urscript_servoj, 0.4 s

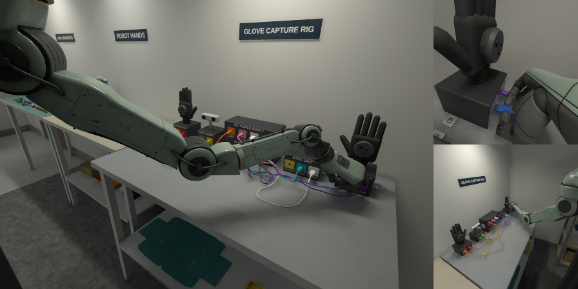R joints 38 47 55 -20 -58 63, 719 -544 32, 43 -6 -90, 1 -100 6, 4, tips 22 39 128, 25 70 131, 8 55 75, -14 52 67. Torso joints 507. Base. Camera -70 -559 467, 74 53 -40, 59 -81 1
servoj([0.6658, 0.8135, 0.9598, -0.3485, -1.0203, 1.1036])
rq_move(246)
set_thumb([0.022, 0.039, 0.128])
set_index([0.025, 0.070, 0.131])
set_middle([0.008, 0.055, 0.075])
set_ring([-0.014, 0.052, 0.067])
set_torso([0.507])
set_base([0.000, 0.000, 0.0000])

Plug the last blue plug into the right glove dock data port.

servoj([0.6340, 0.8541, 0.8758, -0.4323, -1.0098, 1.2198])
rq_move(255)
set_thumb([0.027, 0.064, 0.115])
set_index([0.029, 0.047, 0.116])
set_middle([0.008, 0.055, 0.074])
set_base([0.000, 0.000, -0.0004])
